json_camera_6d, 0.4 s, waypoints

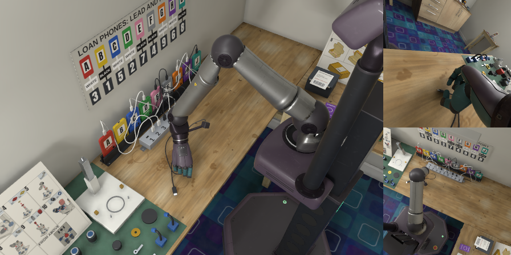R -18 173 1364, 0 65 76, 15 75 -64, 4, tips 18 33 105, 18 61 106, 7 43 73, -10 40 65, -21 39 58. Base. Camera 1168, 0 -65 -76
{"arm": {"position": [-0.018, 0.173, 1.364], "rotation": [0.989, -0.116, 0.097, 0.151, 0.753, -0.640], "gripper": 0.004, "thumb": [0.018, 0.033, 0.105], "index": [0.018, 0.061, 0.106], "middle": [0.007, 0.043, 0.073], "ring": [-0.010, 0.040, 0.065], "little": [-0.021, 0.039, 0.058]}, "base": [0.000, 0.000, 0.000]}

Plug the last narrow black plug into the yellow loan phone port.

{"arm": {"position": [-0.010, 0.194, 1.345], "rotation": [0.951, -0.238, 0.198, 0.310, 0.725, -0.616], "gripper": 0.000, "thumb": [0.018, 0.035, 0.104], "index": [0.019, 0.057, 0.105], "middle": [0.006, 0.043, 0.073], "ring": [-0.010, 0.040, 0.065], "little": [-0.021, 0.039, 0.058]}, "base": [0.000, 0.000, 0.000]}
